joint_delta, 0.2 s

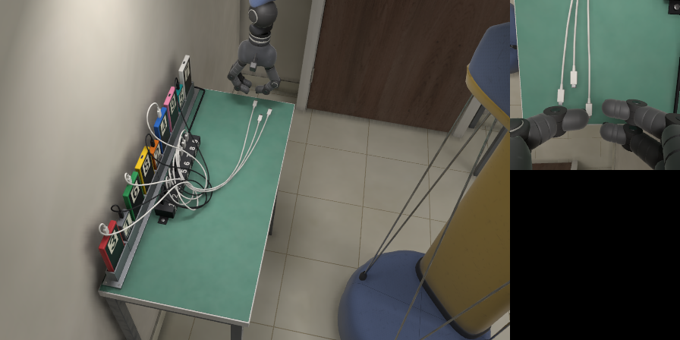R joints -19 92 -26 113 -42 -15 144, 416 -646 876, 9 3 -100, 78 -62 5, 13, tips 0 -19 159, 15 17 160, -15 17 160. Torso joints 929. Base. Camera 896 324 1889, -28 -54 -79, -91 41 4

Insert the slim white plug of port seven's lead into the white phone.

R529447526480387480488501t500500500i500501500m500500499 B500500500
